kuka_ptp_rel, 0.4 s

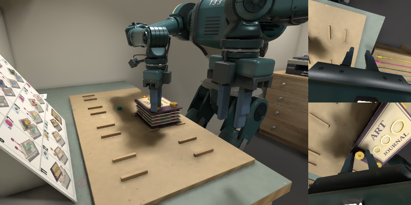R joints 78 -9 -90 74 -102 89 127, 402 134 889, 0 0 -100, -69 -72 0, 35. L joints 98 85 -103 115 -91 86 -150, 366 400 942, 0 0 -100, 1 100 0, 34. Torso joints 395. Base. Camera 664 649 1097, -42 -85 -32, -90 45 -1

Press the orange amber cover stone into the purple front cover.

R: PTP_REL {A1 0.92, A2 0.09, A3 0.75, A4 0.50, A5 0.70, A6 0.89, A7 0.25}
R: GRIP(34.0)
